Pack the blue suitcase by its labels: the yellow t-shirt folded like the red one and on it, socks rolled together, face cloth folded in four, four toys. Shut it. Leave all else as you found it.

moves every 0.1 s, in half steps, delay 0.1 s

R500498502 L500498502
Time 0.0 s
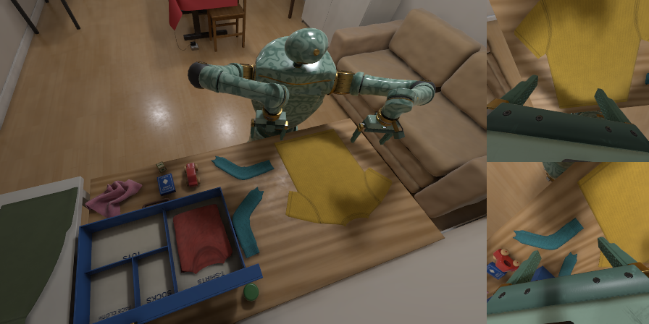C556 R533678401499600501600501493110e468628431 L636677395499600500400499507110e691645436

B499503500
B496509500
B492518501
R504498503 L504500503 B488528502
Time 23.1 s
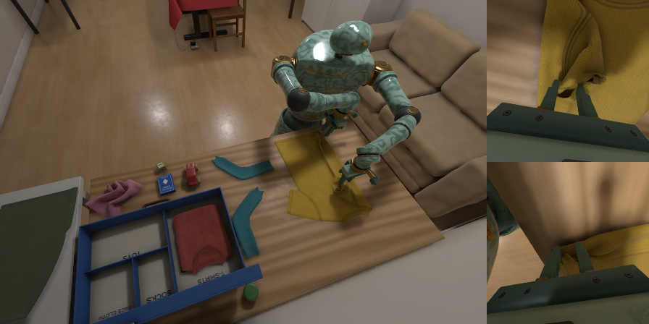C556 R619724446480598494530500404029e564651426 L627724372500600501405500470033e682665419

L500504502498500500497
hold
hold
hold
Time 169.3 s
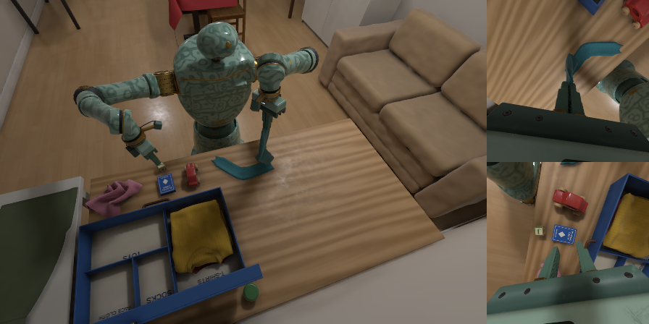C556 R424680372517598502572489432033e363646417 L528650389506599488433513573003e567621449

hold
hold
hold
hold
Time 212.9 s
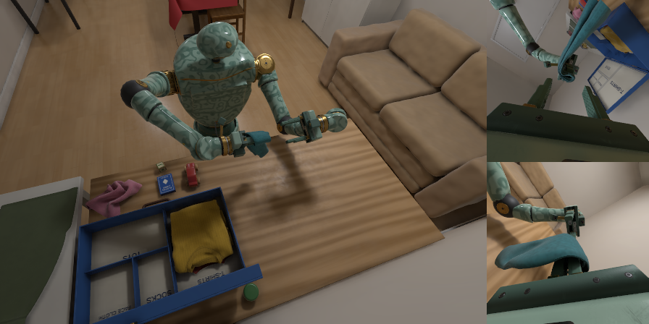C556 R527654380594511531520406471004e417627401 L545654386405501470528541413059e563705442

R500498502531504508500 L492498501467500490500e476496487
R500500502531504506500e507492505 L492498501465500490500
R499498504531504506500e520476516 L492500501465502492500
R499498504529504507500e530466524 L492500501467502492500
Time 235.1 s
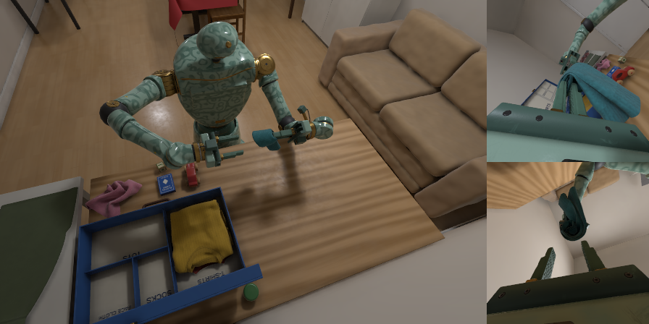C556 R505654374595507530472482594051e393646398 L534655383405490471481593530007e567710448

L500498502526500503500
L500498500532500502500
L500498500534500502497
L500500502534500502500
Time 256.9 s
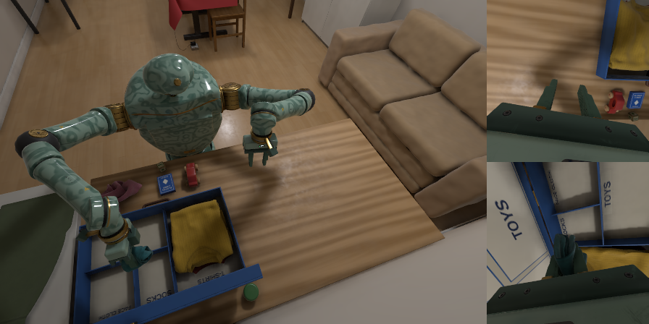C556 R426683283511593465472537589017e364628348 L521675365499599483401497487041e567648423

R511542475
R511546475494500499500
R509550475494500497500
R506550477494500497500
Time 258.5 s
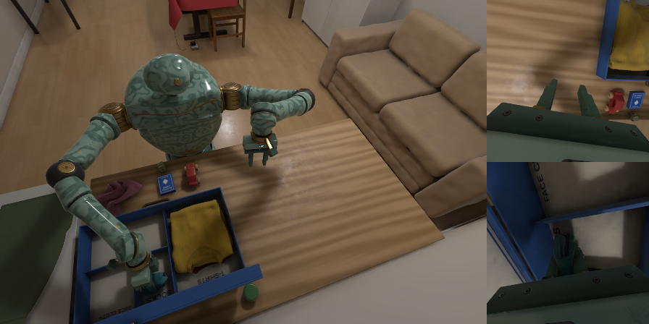C556 R431721269513591460473542587017e373650337 L521675365499599483401497487041e567648423

hold
hold
R498498500
R498498498
R498498498
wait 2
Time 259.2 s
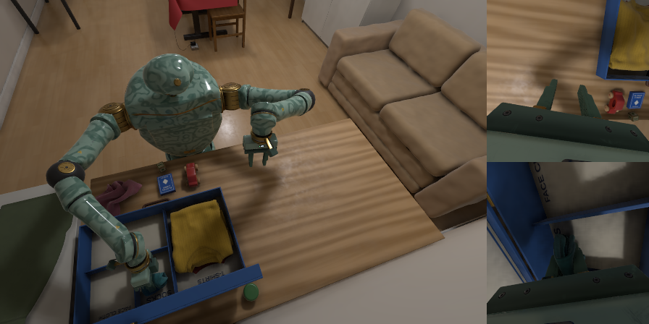C556 R431721268513591460473542587017e373650337 L521675365499599483401497487041e567648423

R500498502
R499500506
R497502508
R496504509
R498506510
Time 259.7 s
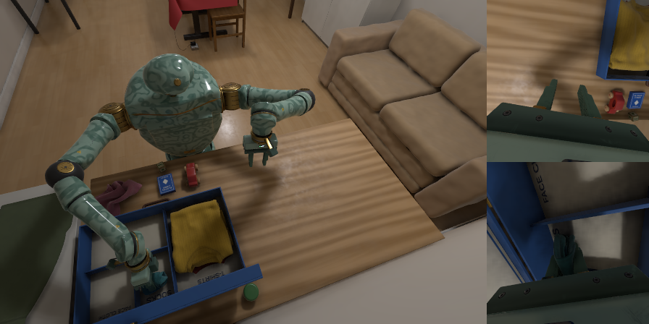C556 R430722269513591459473542587017e372650337 L521675365499599483401497487041e567648423

R498506510
R498506510
R498504512
R498504510
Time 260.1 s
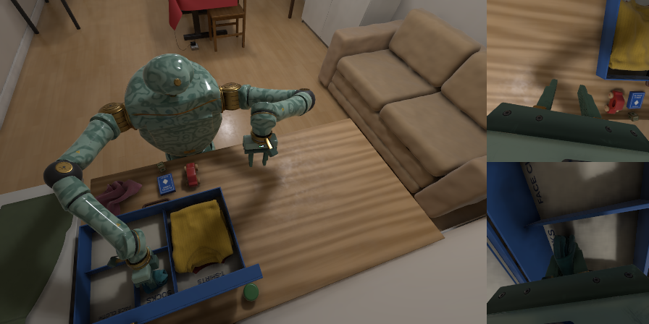C556 R430723271513591460473542587017e371650338 L521675365499599483401497487041e567648423

R499504508e498496502
R499504508e502494500
R499502506
hold
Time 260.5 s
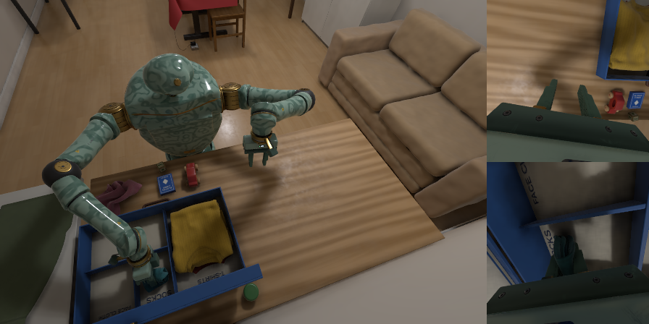C556 R430724273512591459473542587017e370650338 L521675365499599483401497487041e567648423

hold
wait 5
R498498502500500500492
R498498502500500500492
R500498502500500500493
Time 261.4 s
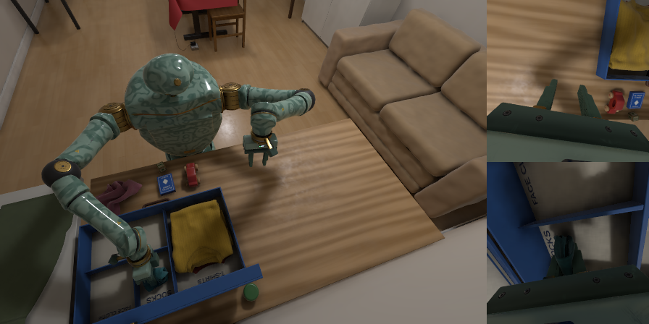C556 R430725273513591460473542587014e370649338 L521675365499599483401497487041e567648423

hold
R500498500500500500497
hold
R500498502500498500504
hold
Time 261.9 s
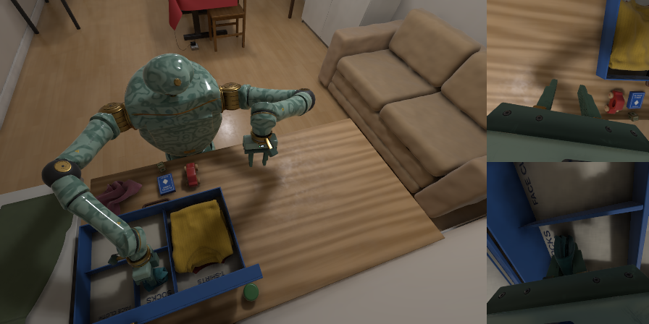C556 R430724273512591460473542587014e370649338 L521675365499599483401497487041e567648423

R500496502500500500507
hold
R500496502500500500507
R500494502
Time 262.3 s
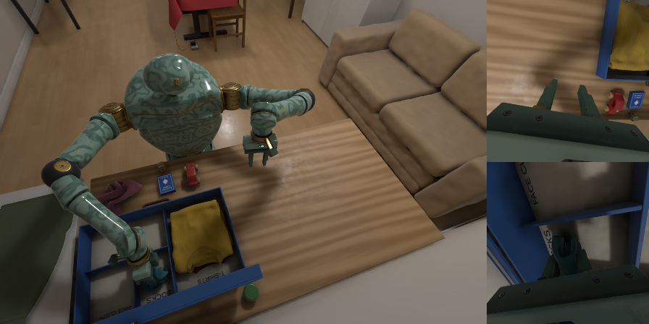C556 R430724273513591460473542587026e370649338 L521675365499599483401497487041e567648423

R498494502500500500507
R499494504
R499492506500500500507
R499490508
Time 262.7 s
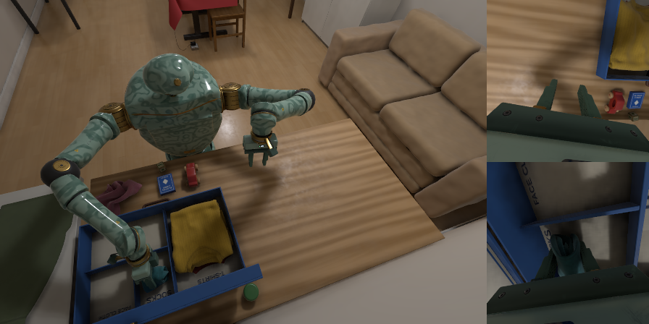C556 R429723274513591460473542587040e370649338 L521675365499599483401497487041e567648423

R497490508500500500503
R497490506
R499492504
hold
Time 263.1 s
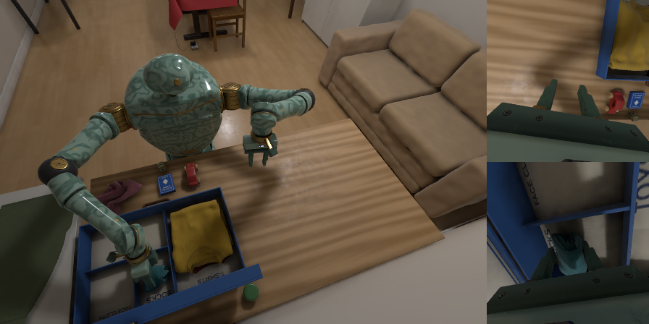C556 R429722275513591460473542587050e369647339 L521675365499599483401497487041e567648423

R500498502
hold
hold
R499492508498500500504
R496484513498500500510
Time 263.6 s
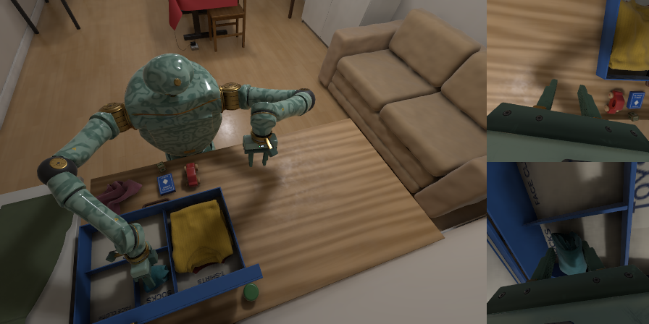C556 R429721275513591460473542587050e368647339 L521675365499599483401497487041e567648423

R495476517
R494472519e479494506
R496468520e479494506
R495466517
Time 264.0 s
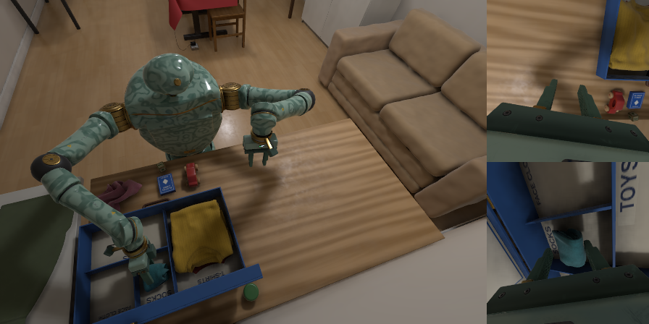C556 R428716279513591459473542586060e365645340 L521675365499599483401497487041e567648423

R495464515
R495464515
R493464515
R493466515502500500500
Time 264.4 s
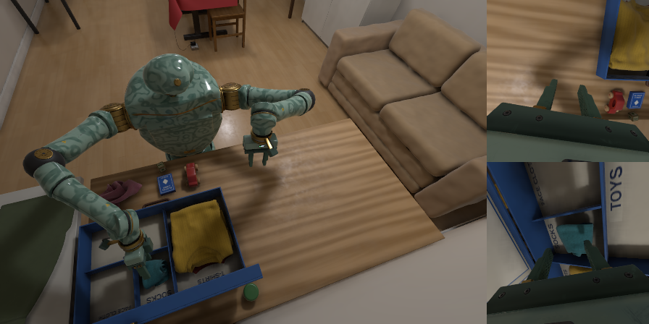C556 R427709282513590459473543586060e362641342 L521675365499599483401497487041e567648423

R493466517504502501500
R491466519506502503500
R489466518506500503500
R487470518
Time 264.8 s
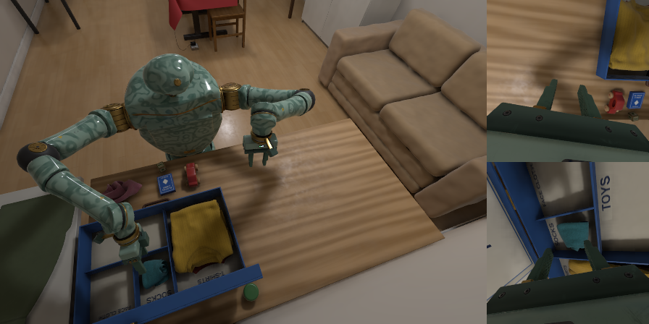C556 R425702285511592462473540588060e359637344 L521675365499599483401497487041e567648423

R489476514502500500500
R492482511502500500500
R497490506502500500500
hold
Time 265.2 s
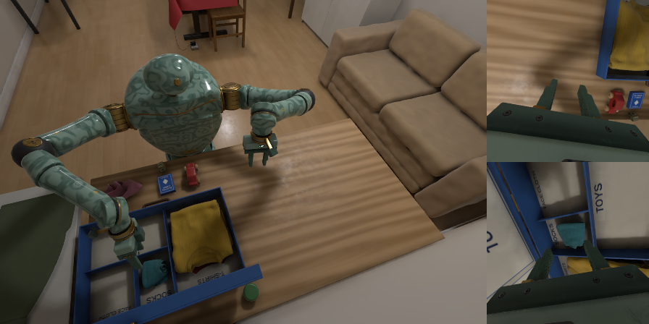C556 R423697288511592463473538588060e357635346 L521675365499599483401497487041e567648423

hold
R487492518502494502500
R473482536505486505500
R460472552506478509500
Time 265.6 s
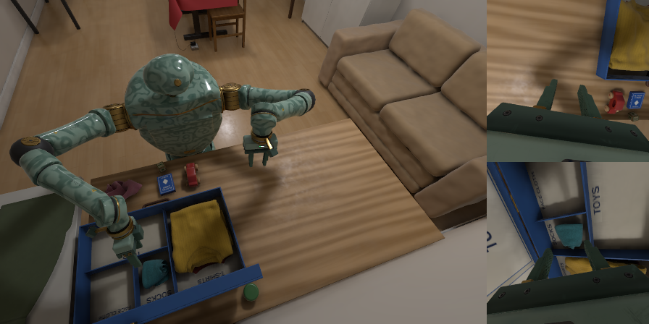C556 R421696290511593465469537588060e356634347 L521675364499599483401497487041e567648423

R454468563510474512500e446492531
R449468568512470512500e442506528
R449472568512468512500e446510527
R452478564512470514500e453512524
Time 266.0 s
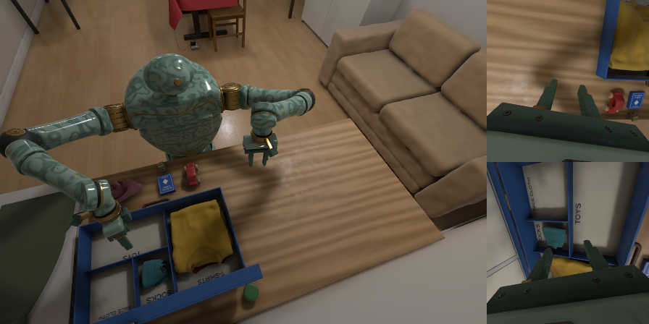C556 R411690303510596473450528582060e345633353 L521675365499599483401497487041e567648423

R454484561510470514500e459512523
R457490557508468512500e459516523
R460496554506468509500e459520523
R462498552506466509500e460526521
